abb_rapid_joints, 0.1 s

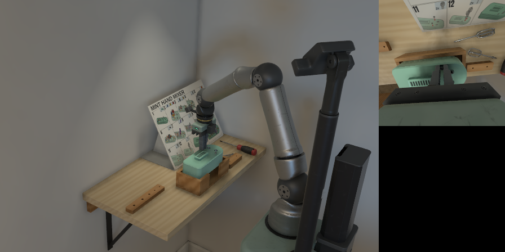R joints 17 22 -2 105 1 53 163, 502 -155 130, 0 0 -100, -3 -100 0, 8. Torso joints 529. Base. Camera -376 1331 1080, 48 -75 -44, -83 -55 4
MoveAbsJ [17.1,21.7,-1.7,105.0,0.5,53.1,162.9], vmax, fine, tool0;
g_MoveTo 7.7;
Set_torso [529.1];
Set_base [0.0,0.0,0.0];

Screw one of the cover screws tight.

g_MoveTo 22.7;
Set_base [0.0,-0.1,0.0];
